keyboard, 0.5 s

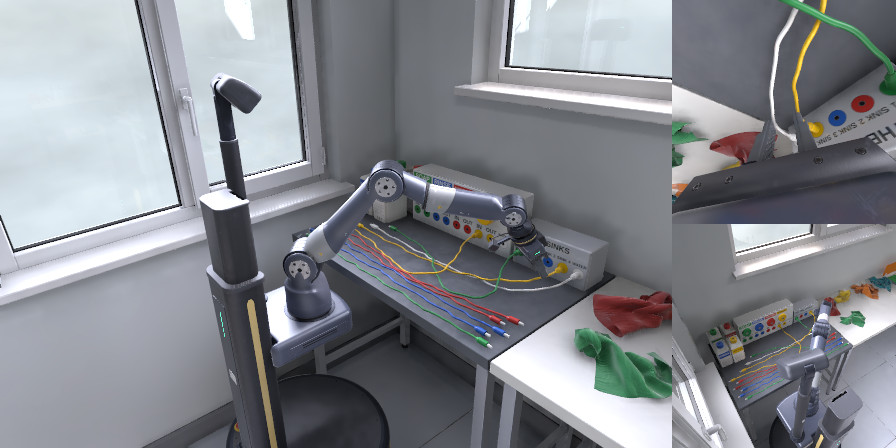R 535 726 1173, 46 89 8, -11 -3 99, 28. Base. Camera 812, -3 42 91, 100 6 0

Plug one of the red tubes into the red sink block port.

> a57 f8 s35 k6 e27 j1
